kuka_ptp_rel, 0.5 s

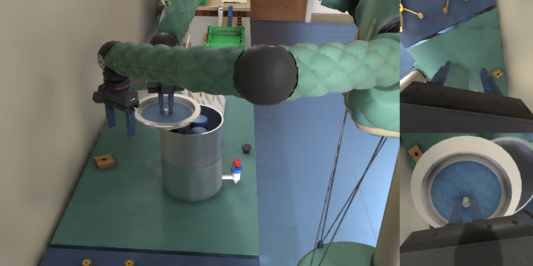R joints 106 17 -116 99 -77 68 152, 744 79 298, 0 0 -100, -97 -25 0, 17. L joints 107 44 -115 94 101 -76 -79, 845 272 343, 0 0 -100, 82 -58 0, 67. Torso joints 733. Base. Camera 550 1469 1058, 5 -85 -52, -100 -6 0

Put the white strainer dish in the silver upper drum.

R: PTP_REL {A1 1.01, A2 2.14, A3 -0.88, A4 7.77, A5 -2.45, A6 -1.65, A7 5.66}
R: GRIP(0.0)
L: PTP_REL {A1 0.02, A2 0.01, A3 0.00, A4 0.05, A5 -0.01, A6 -0.01, A7 0.04}
